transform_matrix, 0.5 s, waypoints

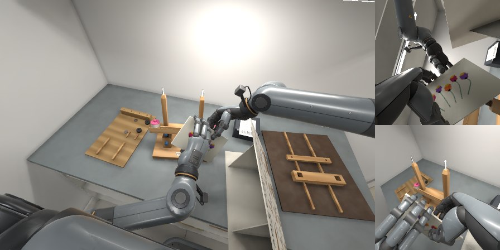R 483 43 241, -62 39 -68, 77 48 -43, 32, tips 17 22 124, 26 71 125, 6 71 125, -15 72 121. L 449 100 239, 79 43 -43, -60 41 -68, 96, tips 17 19 119, 29 -109 122, 6 -107 124, -18 -108 120. Base. Head 17 49. Camera 125 23 684, 63 19 -75, 29 -96 0
right matrix: -0.157 0.768 -0.621 0.483 0.785 0.479 0.393 0.043 0.599 -0.426 -0.678 0.241; gripper: 0.032; thumb: 0.017 0.022 0.124; index: 0.026 0.071 0.125; middle: 0.006 0.071 0.125; ring: -0.015 0.072 0.121
left matrix: 0.120 -0.600 0.791 0.449 -0.800 0.414 0.435 0.100 -0.588 -0.685 -0.430 0.239; gripper: 0.096; thumb: 0.017 0.019 0.119; index: 0.029 -0.109 0.122; middle: 0.006 -0.107 0.124; ring: -0.018 -0.108 0.120
base: 0.000 0.000 0.000
head: 0.296 0.855

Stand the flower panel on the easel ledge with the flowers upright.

right gripper: 0.020; thumb: 0.017 0.028 0.124; index: 0.024 0.062 0.125; middle: 0.006 0.064 0.125; ring: -0.014 0.063 0.120
left matrix: 0.120 -0.600 0.791 0.449 -0.800 0.413 0.435 0.100 -0.588 -0.685 -0.430 0.239; thumb: 0.016 0.012 0.121; index: 0.029 -0.100 0.125; middle: 0.006 -0.102 0.125; ring: -0.019 -0.105 0.121
